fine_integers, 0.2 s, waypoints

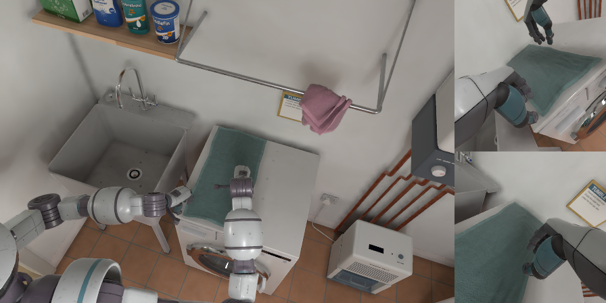R 610 -585 962, 6 -1 -100, 98 -18 6, 35, tips 22 30 153, 30 86 154, 6 86 155. L 508 -342 930, 4 -2 -100, -86 51 -4, 36, tips 21 -30 153, 30 -86 154, 6 -86 155. Camera -98 -508 2265, 56 -1 -83, 3 -100 4
60952,-58538,96154,23789,19835,552,3526,2160,3024,15334,2963,8560,15430,564,8620,15471,50776,-34211,92993,-15411,27077,-499,3579,2140,-2967,15327,2952,-8612,15430,552,-8560,15476

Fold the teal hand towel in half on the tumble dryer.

52491,-58324,94888,24581,19127,448,3435,2196,3097,15336,2974,8616,15454,567,8542,15487,50709,-35186,92482,-15422,27049,-501,3614,2137,-2979,15327,2967,-8572,15500,558,-8560,15446
